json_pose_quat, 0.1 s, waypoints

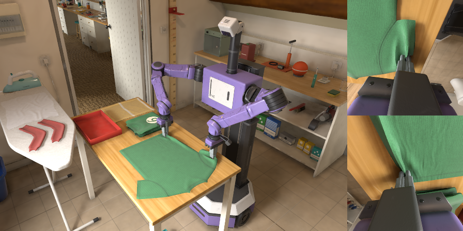R 431 -165 815, -1 0 -100, 100 -1 -1, 5. L 351 182 822, -1 0 -100, -100 2 1, 4. Base. Camera 1245 968 1763, -53 -68 -50, -79 61 0
{"right": {"position": [0.431, -0.165, 0.815], "rotation": [0.004, -0.712, -0.702, 0.003], "gripper": 0.005}, "left": {"position": [0.351, 0.182, 0.822], "rotation": [0.004, 0.702, -0.712, -0.002], "gripper": 0.004}, "base": [0.000, 0.000, 0.000]}

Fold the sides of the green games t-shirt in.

{"right": {"position": [0.435, -0.166, 0.823], "rotation": [0.002, -0.713, -0.701, -0.001], "gripper": 0.000}, "left": {"position": [0.365, 0.184, 0.842], "rotation": [-0.001, 0.701, -0.713, 0.000], "gripper": 0.000}, "base": [0.000, 0.000, -0.001]}
